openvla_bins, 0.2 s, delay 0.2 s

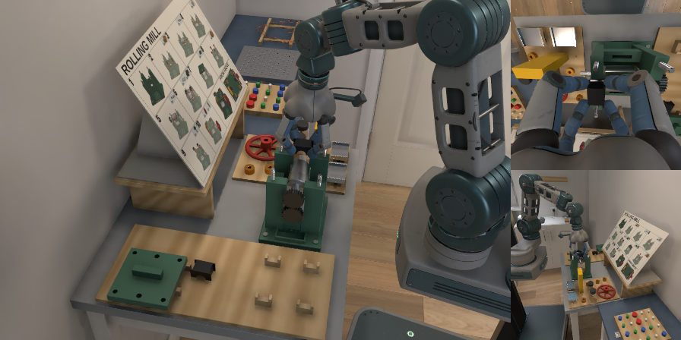R 104 -59 1144, -5 72 70, -84 35 -42, 41, tips 0 -29 157, 31 0 157, 0 31 157, -30 0 157. Base. Camera 849, 0 -77 -63

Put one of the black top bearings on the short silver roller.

128 132 132 127 126 128 42 128 127 128 128 128 128 128 128 128 128 128 128 128 128 128
